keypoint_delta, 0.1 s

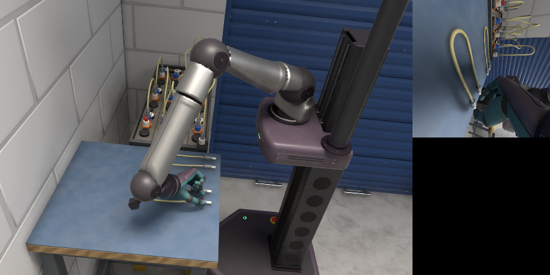R 53 764 698, 75 67 -1, 2 0 100, 11, tips 15 28 124, 15 65 125, 7 44 74, -10 40 66, -21 39 60. Base. Camera 792, 5 61 79, 100 -9 0

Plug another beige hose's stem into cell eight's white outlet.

R500512500500501504500501495t500500500i500500500m500500499r500501499l500500499 B500500500
